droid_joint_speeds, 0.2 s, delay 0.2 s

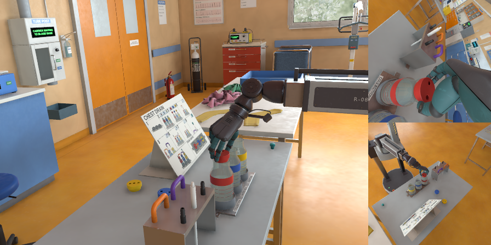R joints -16 92 35 29 -63 -81, 611 245 951, 34 -5 -94, 12 99 -1, 51, tips 16 13 122, 24 79 123, 6 78 123, -8 29 64, -17 31 57. Torso joints 627. Base. Camera 120 1106 1374, 56 -77 -30, -82 -57 -6

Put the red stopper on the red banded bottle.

[0.00, -0.02, 0.000, 0.00, 0.02, -0.01, 0.61, 0.000, 0.000, 0.000, 0.000, 0.000, 0.000, 0.000, 0.000, 0.000, 0.000, 0.000, 0.000, 0.000, 0.000, 0.000, 0.000, 0.000, 0.000, 0.00]
